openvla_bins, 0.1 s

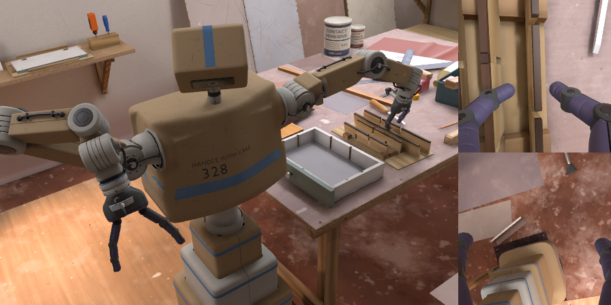R -176 214 983, 38 90 19, -92 39 -2, 126, tips 0 -74 146, 0 74 147. L 673 -119 1852, 7 58 81, 83 -48 27, 36, tips 0 24 146, 0 -29 148. Base. Camera 981, -8 -85 -52

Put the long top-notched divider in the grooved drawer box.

128 128 128 128 128 128 255 128 128 128 128 128 128 127 128 127 128 128 128 90 128 128 128 128 129 127 128 128 128
